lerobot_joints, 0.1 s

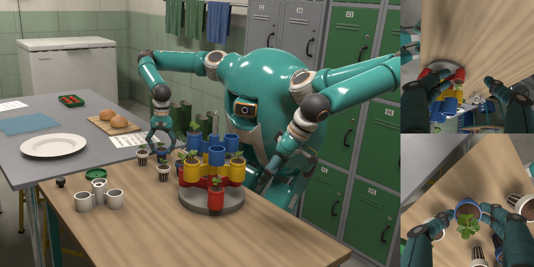R joints 83 81 -74 136 77 -76 -67, 355 -233 59, 1 0 -100, -80 59 -1, 45, tips 0 -31 146, 12 31 147, -12 31 147. L joints 80 124 -69 124 -51 53 35, 379 365 201, 18 -40 -90, 91 42 0, 61, tips 0 40 146, 12 -39 147, -12 -39 147. Torso joints 408. Base. Camera 1118 1011 675, -57 -74 -35, -80 60 3
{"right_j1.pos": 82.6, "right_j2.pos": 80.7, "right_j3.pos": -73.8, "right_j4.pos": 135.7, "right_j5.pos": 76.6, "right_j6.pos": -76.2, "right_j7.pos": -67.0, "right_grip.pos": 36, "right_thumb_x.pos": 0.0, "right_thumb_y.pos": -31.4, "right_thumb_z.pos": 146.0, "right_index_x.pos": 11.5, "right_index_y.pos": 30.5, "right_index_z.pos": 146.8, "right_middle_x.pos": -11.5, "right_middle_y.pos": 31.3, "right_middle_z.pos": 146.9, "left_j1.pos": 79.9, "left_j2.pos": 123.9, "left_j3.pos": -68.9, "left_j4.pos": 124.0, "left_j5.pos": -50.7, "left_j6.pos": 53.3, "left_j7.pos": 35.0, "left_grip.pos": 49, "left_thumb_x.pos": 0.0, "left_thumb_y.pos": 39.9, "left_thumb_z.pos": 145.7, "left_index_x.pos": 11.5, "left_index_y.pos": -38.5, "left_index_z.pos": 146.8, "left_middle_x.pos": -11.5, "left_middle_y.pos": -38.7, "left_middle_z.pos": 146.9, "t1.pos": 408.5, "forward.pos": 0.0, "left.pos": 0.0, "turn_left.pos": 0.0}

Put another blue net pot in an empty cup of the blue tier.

{"right_j1.pos": 82.6, "right_j2.pos": 80.7, "right_j3.pos": -73.8, "right_j4.pos": 135.7, "right_j5.pos": 76.6, "right_j6.pos": -76.2, "right_j7.pos": -67.0, "right_grip.pos": 23, "right_thumb_x.pos": 0.0, "right_thumb_y.pos": -21.4, "right_thumb_z.pos": 143.0, "right_index_x.pos": 11.5, "right_index_y.pos": 23.5, "right_index_z.pos": 144.8, "right_middle_x.pos": -11.5, "right_middle_y.pos": 24.3, "right_middle_z.pos": 144.9, "left_j1.pos": 79.9, "left_j2.pos": 123.9, "left_j3.pos": -68.9, "left_j4.pos": 124.0, "left_j5.pos": -50.7, "left_j6.pos": 53.3, "left_j7.pos": 35.0, "left_grip.pos": 49, "left_thumb_x.pos": 0.0, "left_thumb_y.pos": 40.5, "left_thumb_z.pos": 145.7, "left_index_x.pos": 11.5, "left_index_y.pos": -38.7, "left_index_z.pos": 146.9, "left_middle_x.pos": -11.5, "left_middle_y.pos": -39.5, "left_middle_z.pos": 146.9, "t1.pos": 408.5, "forward.pos": -0.1, "left.pos": 0.2, "turn_left.pos": 0.0}
